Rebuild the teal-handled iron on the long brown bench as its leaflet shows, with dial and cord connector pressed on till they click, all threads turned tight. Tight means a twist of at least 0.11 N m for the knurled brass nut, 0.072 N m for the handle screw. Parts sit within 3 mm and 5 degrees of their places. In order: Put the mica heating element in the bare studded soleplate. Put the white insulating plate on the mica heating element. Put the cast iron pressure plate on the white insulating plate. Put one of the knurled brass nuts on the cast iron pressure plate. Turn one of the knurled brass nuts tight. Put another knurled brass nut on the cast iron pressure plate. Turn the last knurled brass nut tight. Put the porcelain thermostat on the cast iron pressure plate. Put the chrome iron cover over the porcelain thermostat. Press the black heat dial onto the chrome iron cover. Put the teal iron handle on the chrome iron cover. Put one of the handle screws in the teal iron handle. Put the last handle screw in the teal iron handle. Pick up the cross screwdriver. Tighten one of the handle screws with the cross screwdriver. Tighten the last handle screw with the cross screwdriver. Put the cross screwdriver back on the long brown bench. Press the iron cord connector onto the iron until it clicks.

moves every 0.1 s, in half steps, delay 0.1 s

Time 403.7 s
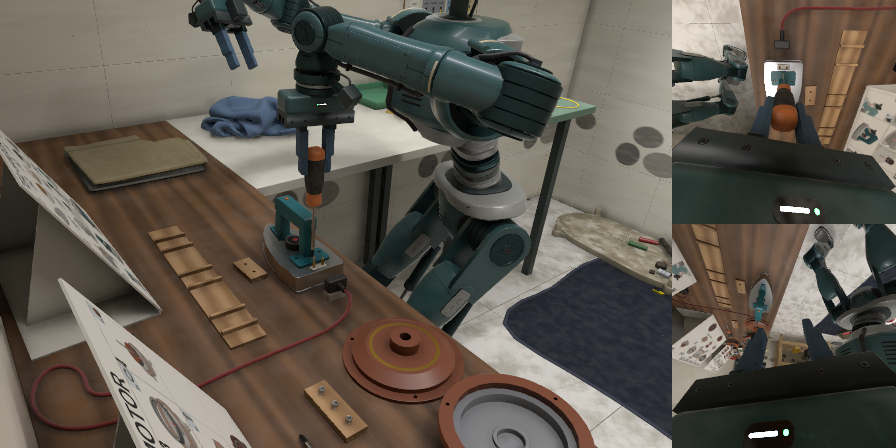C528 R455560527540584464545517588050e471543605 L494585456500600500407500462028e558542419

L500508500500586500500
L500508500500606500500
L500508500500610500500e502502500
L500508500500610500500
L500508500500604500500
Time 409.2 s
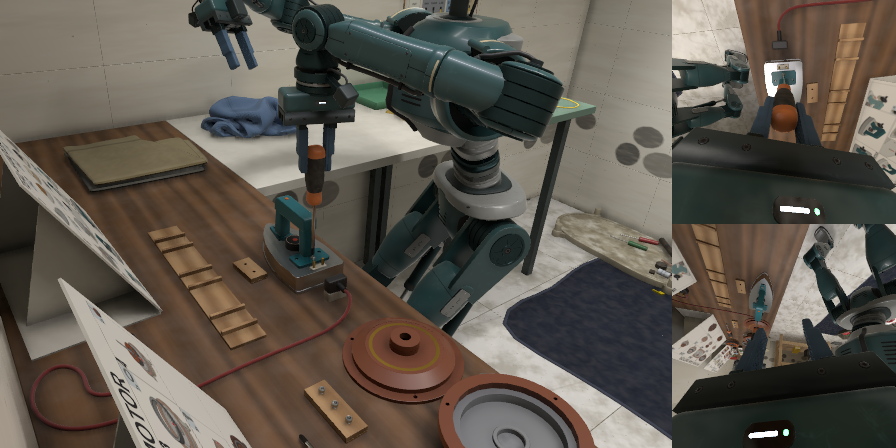C528 R455560527540584464545517588050e471543605 L494584456500600500406500465028e558542419

L500514502500542500500
L498506500500586500500
L498506500500606500500e500500500
L500506500500610500500
L500506502500610500500
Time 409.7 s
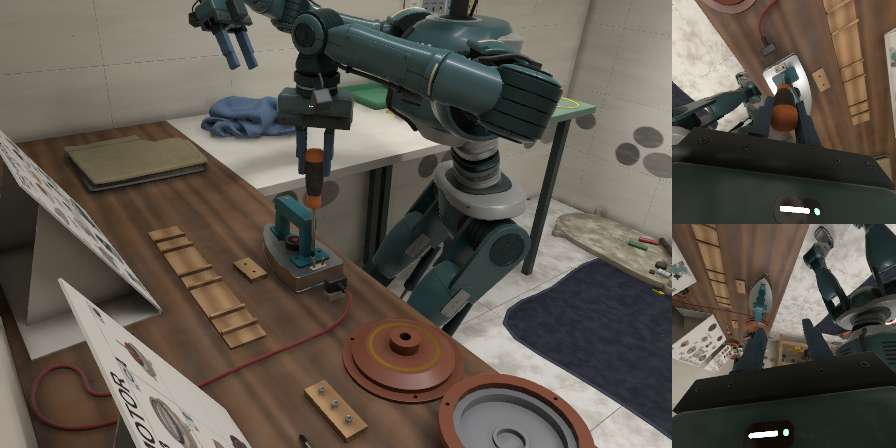C528 R455560527540584464545517588050e471543605 L493585457500600500402500522028e558543419

L500506502500602500500
L500506500500566500500
hold
hold
L500506500500502500500
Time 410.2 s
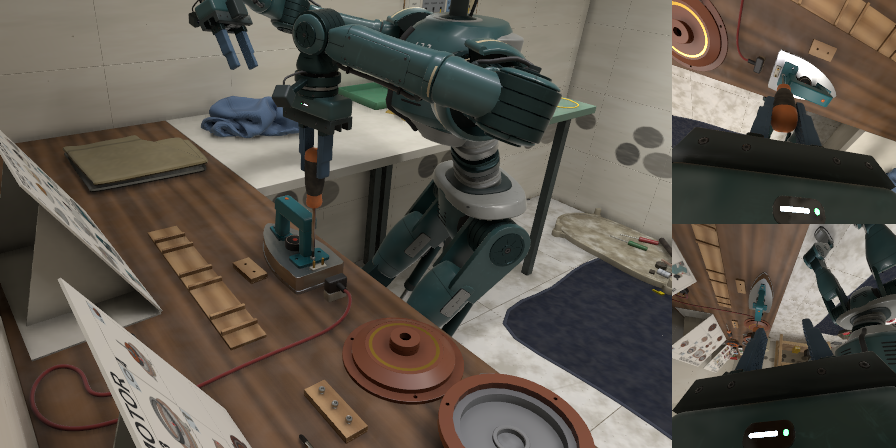C528 R455560527540584464545517588050e471543605 L494585457499600500431500572028e557544419

L500506500500510500500
L500506500500544500500
L500506500500582500500e502502500
L502506500500602500500
L502506500500604500500
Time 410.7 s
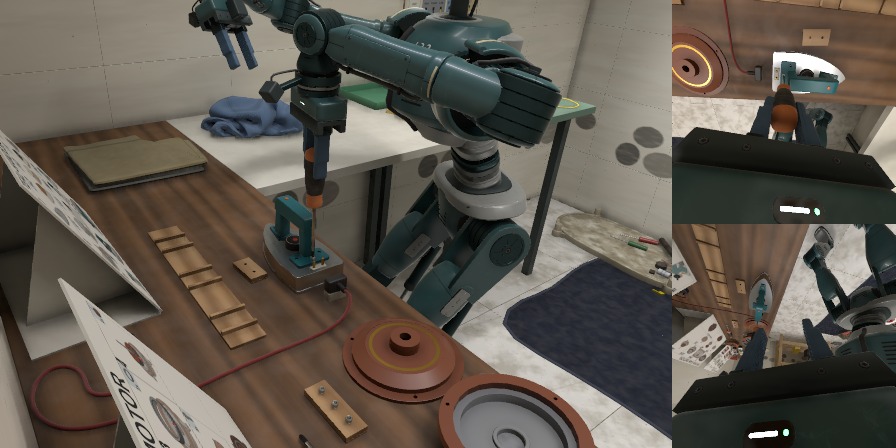C528 R455560527540584464545517588050e471543605 L494585457499600500466500594028e557544419

L502506500500604498500e500500500
L502506500500606498500
L502506500500606498500
L502506500500604498500
L502506500500606498500
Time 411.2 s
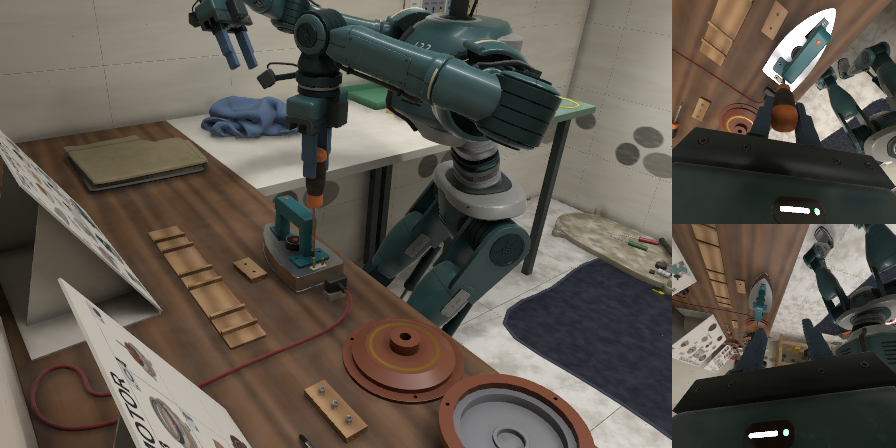C528 R455560527540584463545517588050e471543605 L494585457499600500549501587028e557545418

L504506497500606500500e504504499
L504506497500606500500
L502506498500606498500
L500506498500604498500
L500506498500606498500e500500500
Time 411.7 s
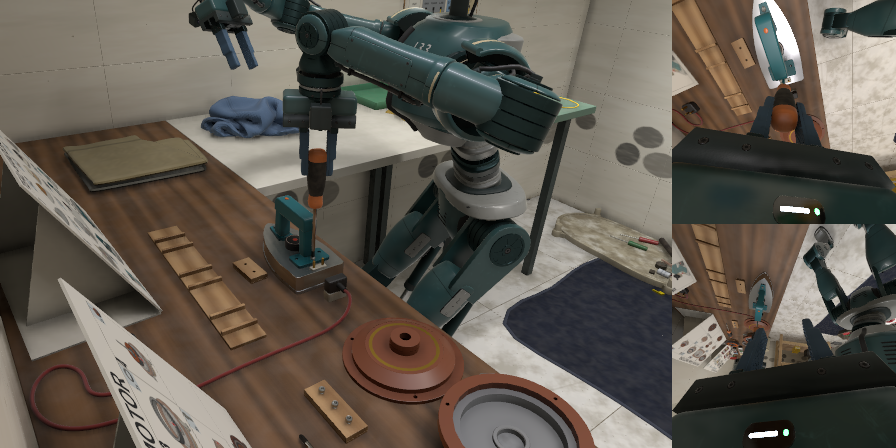C528 R455560527540584464545517588050e471543605 L494585457499600500600501498028e558546418

L502506498500606498500
L502506498500606500500
L500506498500606500500
L500506498498598498500
L500498498498562498500e498496500
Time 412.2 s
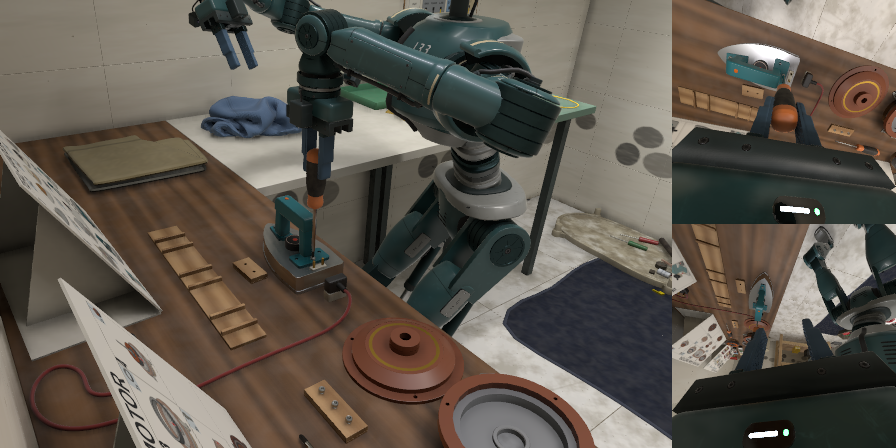C528 R455560527540584464545517588050e471543605 L494585456499600500555501417028e558547418

L500490498500516498500
L502488500500462500500
L502494502500418500500
L500498502500400500500e500492502
L500500502500396500500
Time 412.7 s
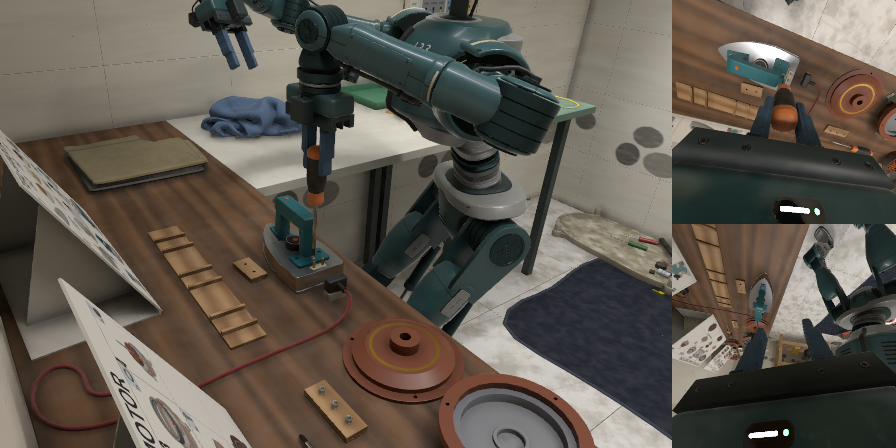C528 R455560527540584464545517588050e471543605 L495584456500600500573500432028e557546418

L500498502500396500500
L500500502500396500500
L500500502500396500500
L500500502500394500500e502490502
L498500502500396502500
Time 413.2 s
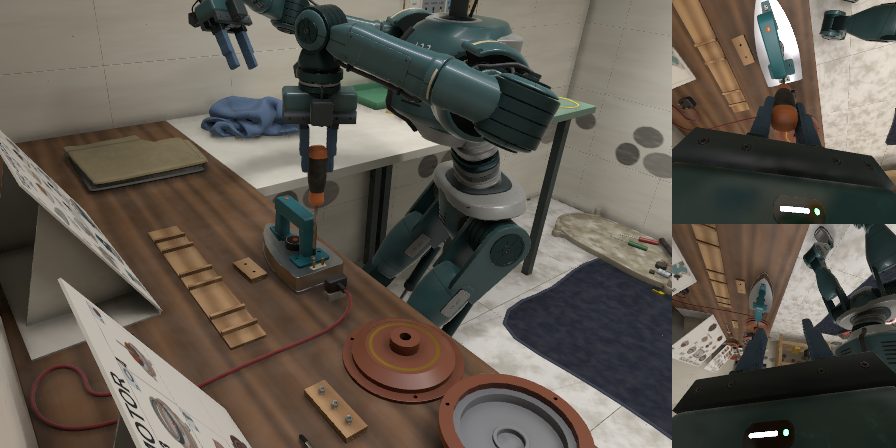C528 R455560527540584464545517588050e471543605 L495584457500600500597500522028e557545418

L498498500500396502500
L498500500500394500500
L498500500500396500500
L498500500500396500500e500492502
L500498500500396500500
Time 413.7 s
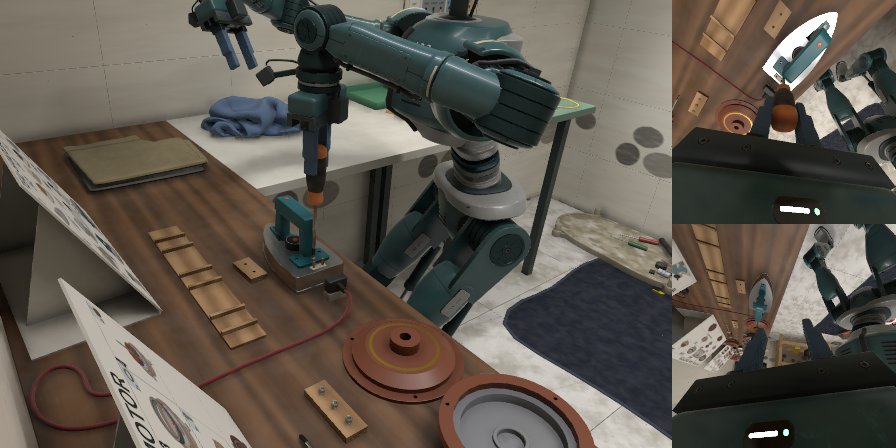C528 R455560527540584464545517588050e471543605 L494584457500600500535500594028e557544419

L498498500500396500500
L498500500500396500500
L498500498500394500500e502496500
L500500498500396502500
L500498500500396502500
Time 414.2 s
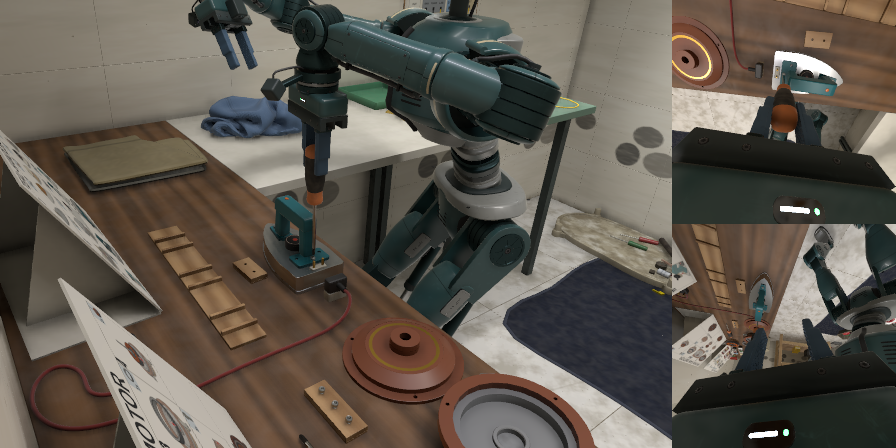C528 R455560527540584464545517588050e471543605 L494584457500600500442500581028e557543419

L500500500500396500500e502492502
L498500498502394500500
L500498498502396500500
L502500498500396500500
L500502498500402500500e502492502
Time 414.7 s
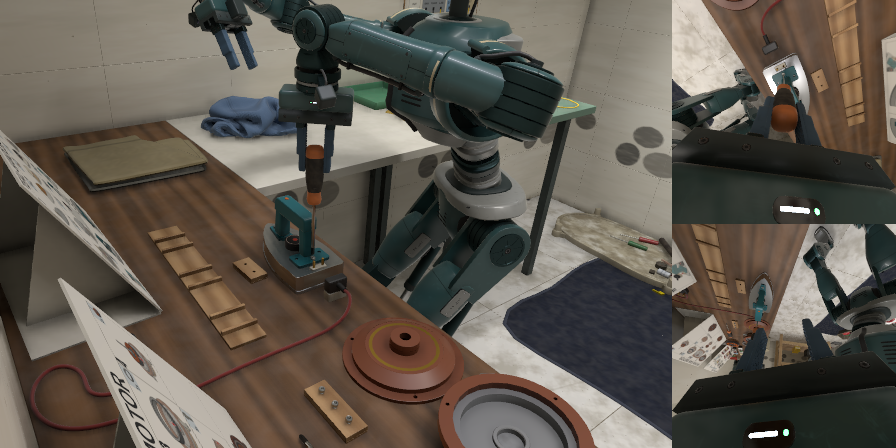C528 R455560527540584464545517588050e471544605 L494584456499600500400499497028e558542419

L500508500500438500500
L500514500500486500500
L500514500500542500500
L500508500500586500500
L500506500500604500500
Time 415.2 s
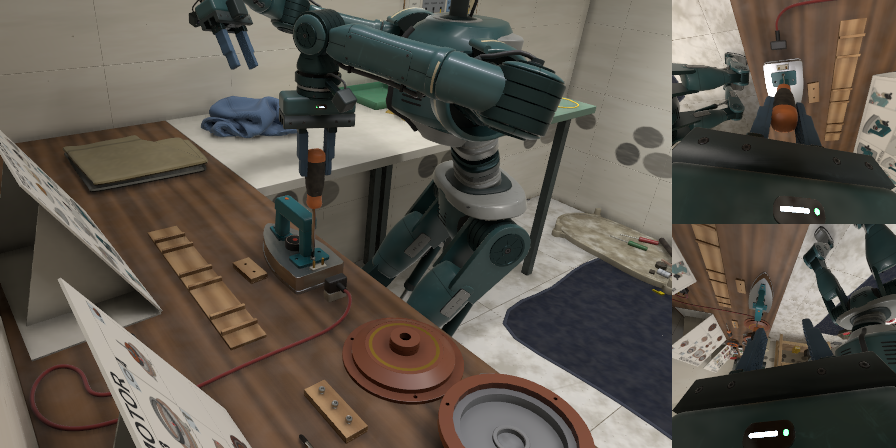C528 R455560527540584464545517588050e471543605 L494585456499600500402499483028e558542419

L500506502500608500500
L500506502500612498500e496500501
L500506502500604498500
L500506500500566500500
hold
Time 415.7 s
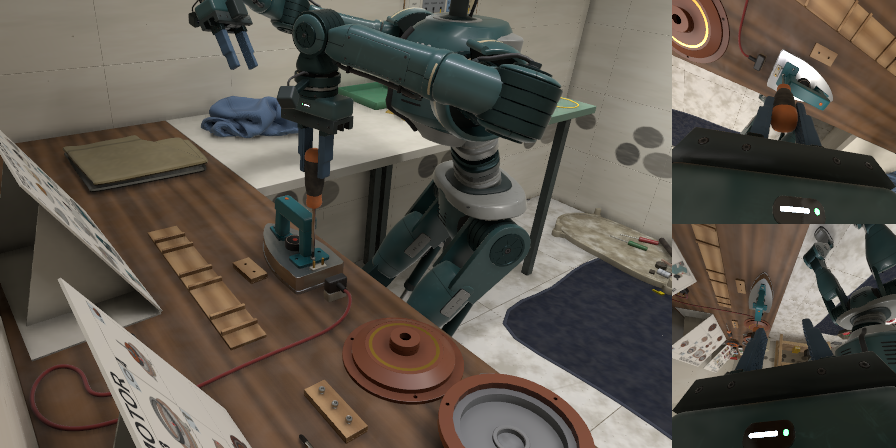C528 R455560527540584464545517588050e471543605 L494585457499600499428500570028e558543419

hold
L500506500
L500506500500508500500
L500506500500544500500
L500506500500582498500
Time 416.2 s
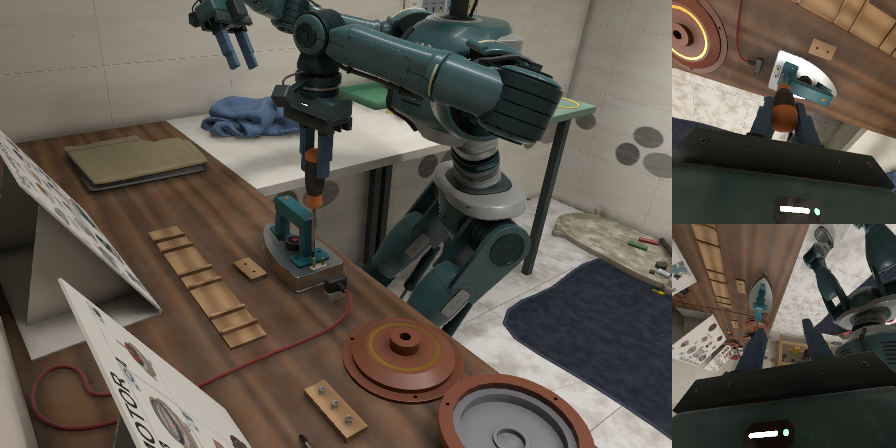C528 R455560527540584464545517588050e471543605 L494585457499600499436500577028e558543419

L502506500500602498500e500500500
L502506500500604500500
L504506499500606500500
L502506500500606498500
L502506500500606498500
